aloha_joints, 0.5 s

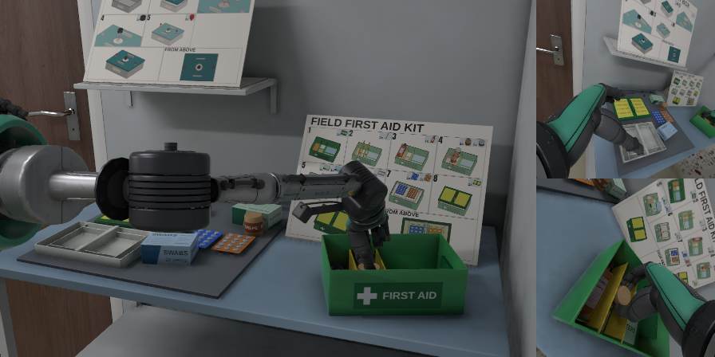R joints 85 115 -88 77 126 -45 -65, 324 -742 56, 4 -26 -97, 99 15 0, 35, tips 15 21 124, 23 72 125, 6 71 125, -10 43 56, -22 42 51. L joints 55 40 -15 133 75 -75 72, 438 34 289, -10 -83 -55, -98 17 -7, 96, tips 15 12 123, 21 -106 124, 4 -106 125, -13 -107 122, -28 -104 102. Torso joints 168. Base. Camera -598 -711 507, 94 16 -29, 16 -99 -1
[0.952, 0.692, -0.256, 2.328, 1.307, -1.305, 1.252, 1.00, 0.015, 0.012, 0.123, 0.021, -0.106, 0.124, 0.004, -0.106, 0.125, -0.013, -0.107, 0.122, -0.028, -0.104, 0.102, 1.492, 2.010, -1.530, 1.351, 2.191, -0.792, -1.138, 0.37, 0.015, 0.021, 0.124, 0.023, 0.072, 0.125, 0.006, 0.071, 0.125, -0.010, 0.043, 0.056, -0.022, 0.042, 0.051, 0.168, 0.000, 0.000, 0.000]

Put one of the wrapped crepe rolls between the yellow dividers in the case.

[0.952, 0.692, -0.257, 2.328, 1.307, -1.305, 1.252, 1.00, 0.015, 0.012, 0.123, 0.021, -0.106, 0.124, 0.004, -0.106, 0.125, -0.013, -0.107, 0.122, -0.028, -0.104, 0.102, 1.493, 2.006, -1.536, 1.351, 2.192, -0.785, -1.137, 0.21, 0.015, 0.029, 0.123, 0.024, 0.069, 0.125, 0.006, 0.067, 0.124, -0.010, 0.043, 0.056, -0.021, 0.041, 0.052, 0.168, 0.000, 0.000, 0.000]
